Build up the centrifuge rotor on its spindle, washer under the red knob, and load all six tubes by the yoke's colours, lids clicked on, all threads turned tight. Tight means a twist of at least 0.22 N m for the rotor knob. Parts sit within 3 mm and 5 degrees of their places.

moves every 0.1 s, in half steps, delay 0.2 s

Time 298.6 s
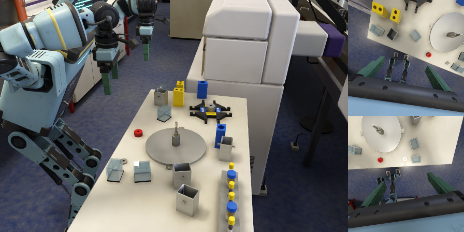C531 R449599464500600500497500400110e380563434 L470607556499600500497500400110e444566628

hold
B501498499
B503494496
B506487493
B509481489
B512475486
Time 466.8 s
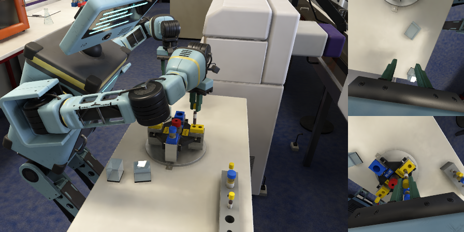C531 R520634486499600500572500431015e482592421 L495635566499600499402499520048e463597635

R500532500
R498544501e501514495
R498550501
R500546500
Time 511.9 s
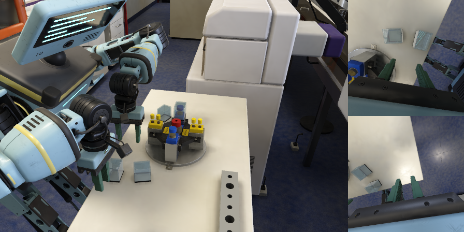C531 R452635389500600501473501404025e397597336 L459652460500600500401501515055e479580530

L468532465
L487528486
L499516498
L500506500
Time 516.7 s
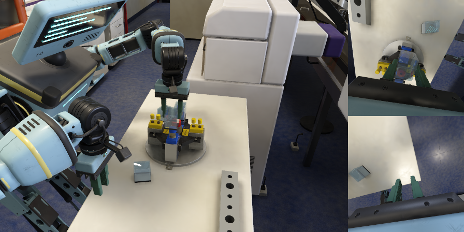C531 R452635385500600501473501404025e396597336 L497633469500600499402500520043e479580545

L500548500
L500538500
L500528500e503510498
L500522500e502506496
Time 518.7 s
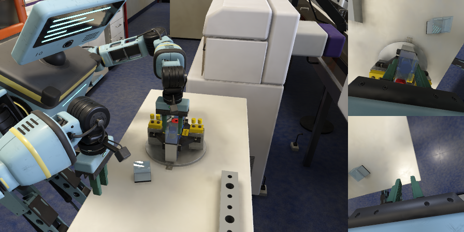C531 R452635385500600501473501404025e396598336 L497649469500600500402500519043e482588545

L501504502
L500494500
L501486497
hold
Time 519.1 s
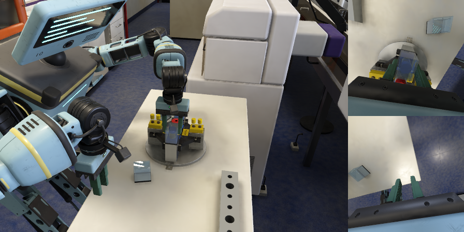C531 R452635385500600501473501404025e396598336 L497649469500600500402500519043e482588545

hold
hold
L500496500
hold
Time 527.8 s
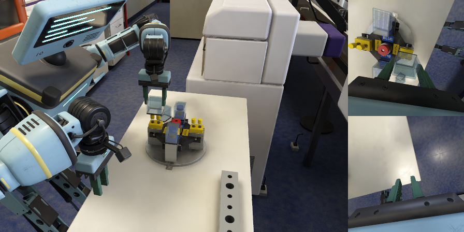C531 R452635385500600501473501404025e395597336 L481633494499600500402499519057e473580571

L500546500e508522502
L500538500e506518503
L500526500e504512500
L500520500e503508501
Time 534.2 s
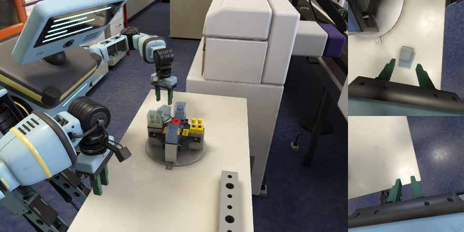C531 R452635385500600501473501404025e395597336 L488660545500600499418501558055e446604610

hold
hold
hold
L500512500501502502500e506496499
L500526500504504502500e510498494
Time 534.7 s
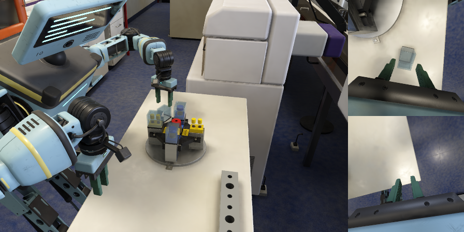C531 R452635385500600501473501404025e395597336 L488661545501600499418501558055e446604611

L500534500e507502496
L500536500501500502500
L498530501
L498526501
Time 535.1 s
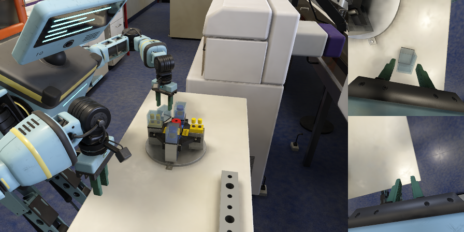C531 R452635385500600501473501404025e395597336 L488667545499600501419499559055e447604610

L500514500
hold
hold
L500500500500500500478
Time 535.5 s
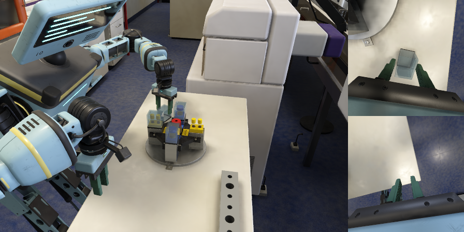C531 R452635385500600501473501404025e395597336 L488671545499600501419498559055e448606609

hold
hold
hold
hold
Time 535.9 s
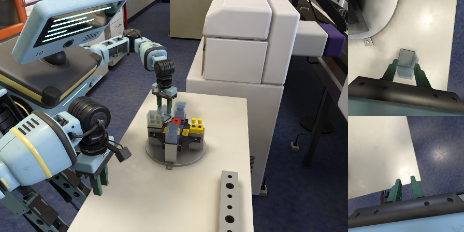C531 R452635385500600501473501404025e395597336 L488671545499600501419499559043e448606609

hold
L500480500
L500458500
L500434500
L502414499
L502400499
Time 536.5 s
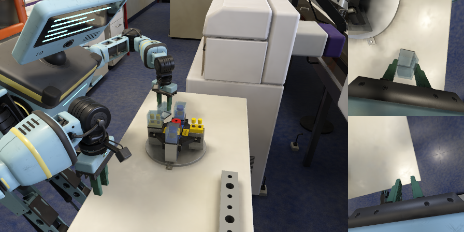C531 R452635385500600501473501404025e395597336 L488665545499600501419499559043e447605610

L501396497500502500500e500464496
L507398489500508500500
L515406475500514500500
L525426455500524500500
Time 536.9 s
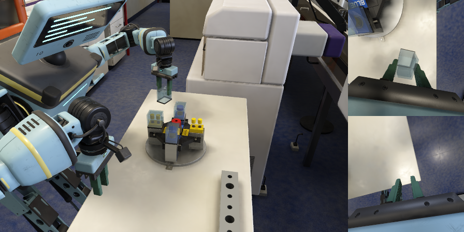C531 R452635385500600501473501404025e395597336 L489647545499600501420499559043e447599609

L533448441500532500500
L537468437500534500500
L536484435500534500500e544474449
L536494435499536498500e544480444
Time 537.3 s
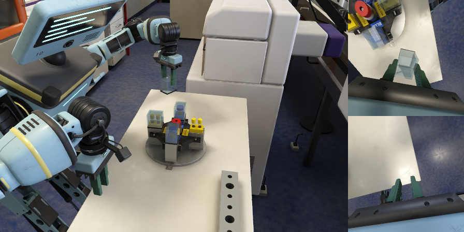C531 R452635385500600501473501404025e395597336 L494629534499600501433499574043e455591601

L536498435499538498500e543486443
L537500437499536498500e540488442
L537502437499536498500
L536502435500536500500
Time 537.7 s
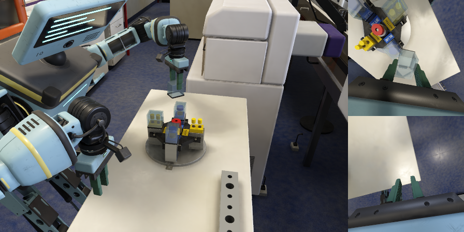C531 R452635385500600501473501404025e396598336 L501628522499600501452499588043e465587589

L536502435500536500500
L536500435499536498500
L537500437499536498500
L535500438499536498500
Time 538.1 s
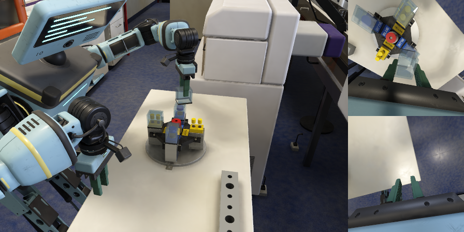C531 R452635385500600501473501404025e395597336 L510628506500600501481499598043e473586575

L534502436499534498500e521496432
L535506438500534500500
L532510444500532500500
L520520463499520498500
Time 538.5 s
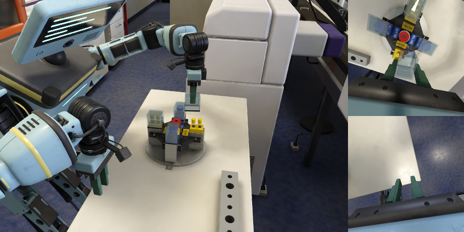C531 R452635385500600501473501404025e395597336 L517629492500600500507500600043e479586561

L509524483499508498500
L503516498
hold
L500500500
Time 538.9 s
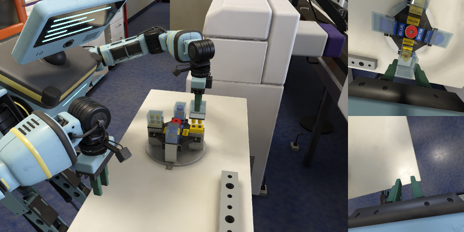C531 R452635385500600501473501404025e395597336 L521632486500600500520500598043e481588552

hold
hold
hold
L499516503
L499532503501498502500
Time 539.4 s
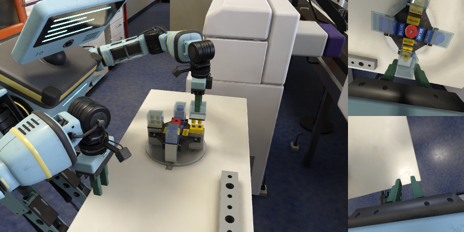C531 R452635385500600501473501404025e395597336 L521633486500600500520500598043e481588552

L501544502
L502544499e502514503
L500538500
L498524501
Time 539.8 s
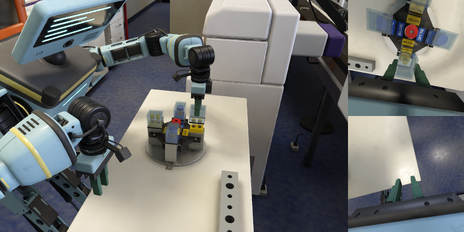C531 R452635385500600501473501404025e395597336 L521639486500600500519500598043e482591552

L500518500
L502520499
L502518499
L502512499
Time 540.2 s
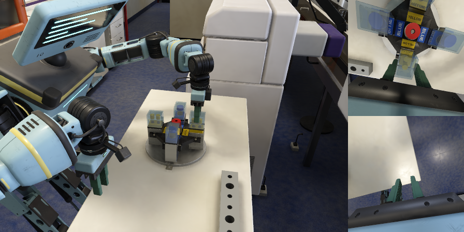C531 R452635385500600501473501404025e396598336 L521645486500600500519500598043e482594553

L500506500
hold
hold
L500502500
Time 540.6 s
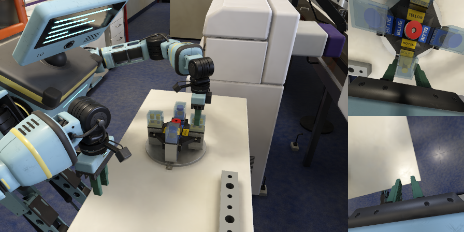C531 R452635385500600501473501404025e396598336 L522648486500600500519500598043e483595553

L500504500
L500508500
L500516500
L500522500
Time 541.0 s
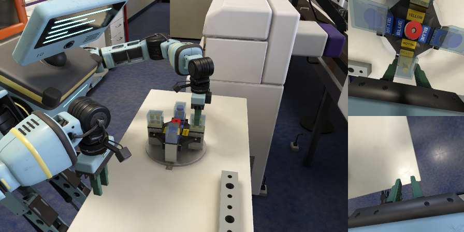C531 R452635385500600501473501404025e396598336 L522648486500600500519500598043e483595553

L500526500
L500528500
L500530500
hold
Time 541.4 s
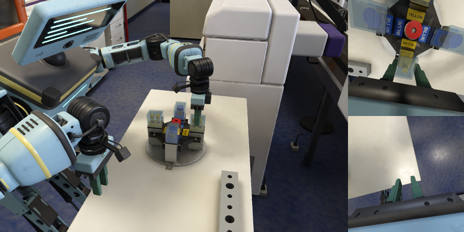C531 R452635385500600501473501404025e396598336 L522648486501600500519499598043e483595553

hold
hold
hold
L500518500
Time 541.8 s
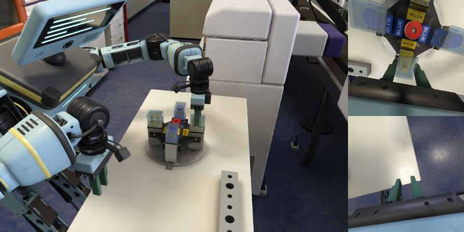C531 R452635385500600501473501404025e396598336 L522648486501600500519499598043e483595553

L500504500
L501494497
L501486497
hold
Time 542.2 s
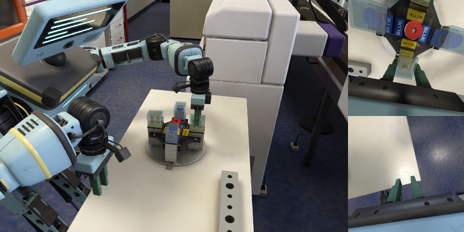C531 R452635385500600501473501404025e396598336 L522648486500600500519499598043e483595553

L500490500
hold
hold
hold
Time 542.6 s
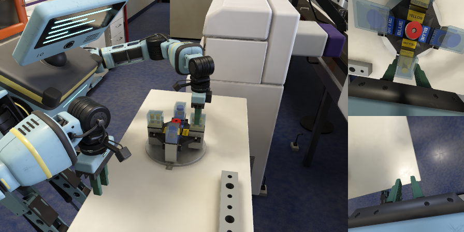C531 R452635385500600501473501404025e396598336 L522647485500600500519500598043e483595553

hold
L500504500
L502508499
L500510500
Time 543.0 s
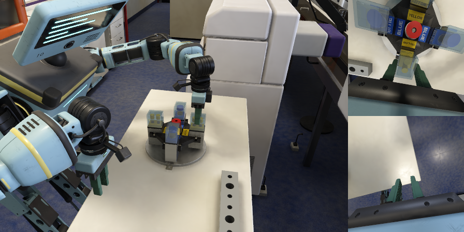C531 R452635385500600501473501404025e396598336 L522646486500600500519500598043e483595553

L499506498
L500502500
hold
hold
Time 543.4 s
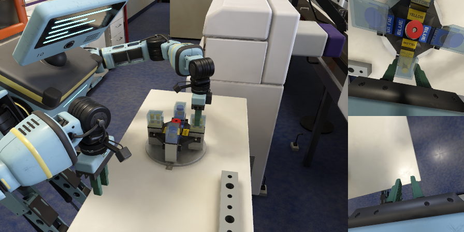C531 R452635385500600501473501404025e396598336 L522648485500600500519500598043e483596553

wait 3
L501502502
Le498494504
hold
hold
L500502500500500500512
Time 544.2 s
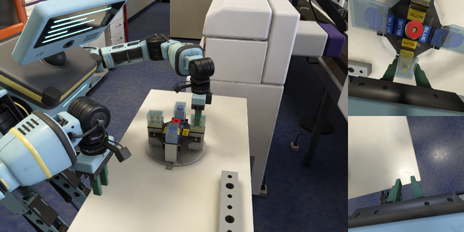C531 R452635385500600501473501404025e396598336 L522648486500600500519500598043e483595553

hold
hold
L500500500
hold
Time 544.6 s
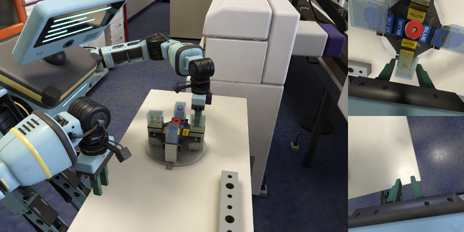C531 R452635385500600501473501404025e395597336 L522648486500600500519500598055e483595553

hold
hold
L500480500
L501460502
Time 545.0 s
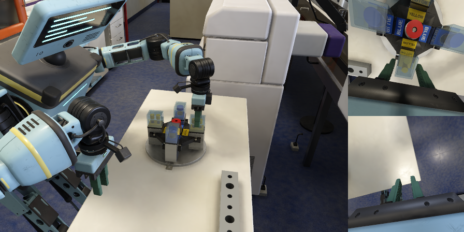C531 R452635385500600501473501404025e395597336 L522648486500600500519500598055e483595553

L499438510
L496434525
L498452559e484478549
L495484591e478490578
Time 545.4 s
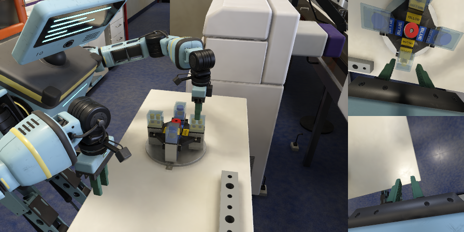C531 R452635385500600501473501404025e395597336 L522639487500600500519500598055e482592553

L494500608e473502592
L492500609e469508590
L494502608e464510586
L493502606e461512581
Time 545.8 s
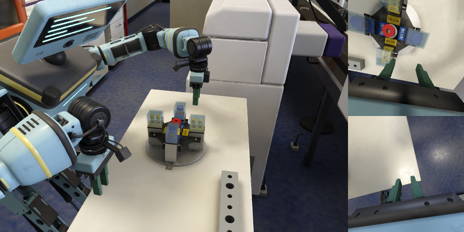C531 R452635385500600501473501404025e395597336 L521635503500600500519500598055e478590567

L494500608e460514574
L494502605e457514569
L493502599e460510558
L495498586
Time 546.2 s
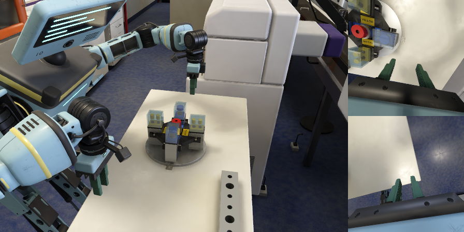C531 R452635385500600501473501404025e395597336 L520635526500600500519500598055e470592585

L495502563
L498500540
L499500519
hold
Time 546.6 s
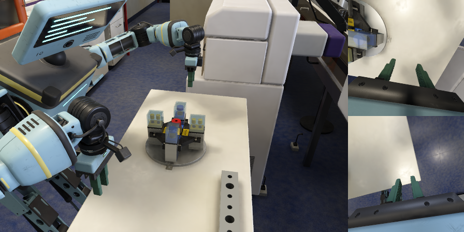C531 R452635385500600501473501404025e395598336 L519635546500600500519500598055e462595596

hold
hold
hold
hold
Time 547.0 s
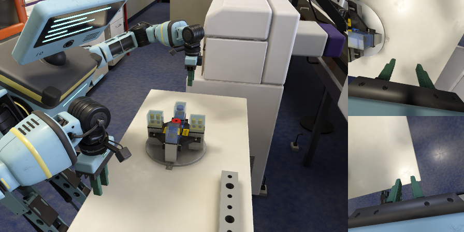C531 R452635385500600501473501404025e395597336 L519635547500600500519500598055e461595597

hold
hold
hold
hold
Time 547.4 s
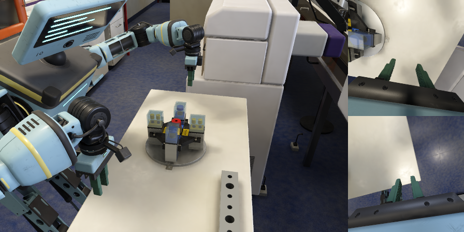C531 R452635385500600501473501404025e395597336 L519635547500600500519500598055e461595597

done
